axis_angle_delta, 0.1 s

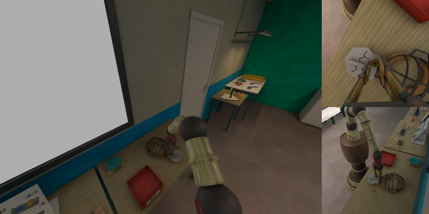R 649 -62 913, -1 0 -100, 40 92 0, 25. Base. Camera 68 169 1770, 83 -21 -51, -24 -97 0

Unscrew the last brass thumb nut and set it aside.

position: -0.1 0.0 0.2; rotation: 0.00 0.00 1.00 22.0; gripper: 2.0
